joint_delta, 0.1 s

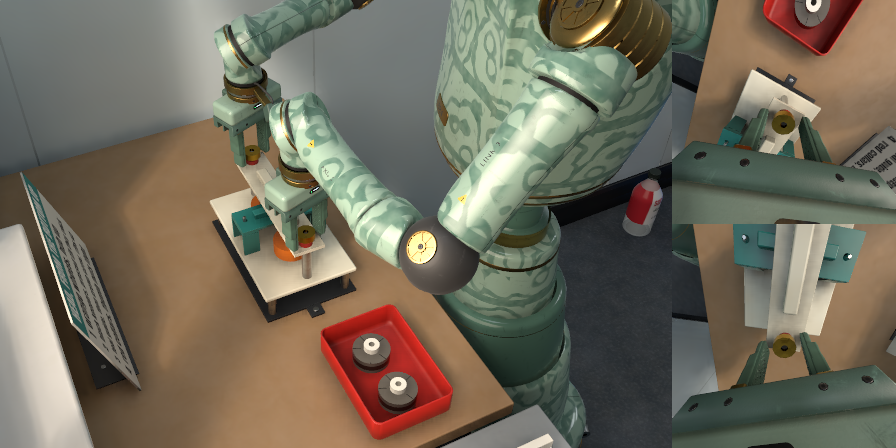R joints 41 20 -54 89 83 -121 141, 437 -116 151, 0 0 -100, 77 64 0, 44. L joints 42 26 -68 103 86 -117 -129, 367 94 151, 0 -1 -100, 82 57 -1, 44. Torso joints 467. Base. Camera 440 1019 1059, -9 -72 -69, -99 13 0

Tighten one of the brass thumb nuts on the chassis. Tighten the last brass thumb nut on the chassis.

R500500500501501499503500 L500500500501500501499500 B500500500
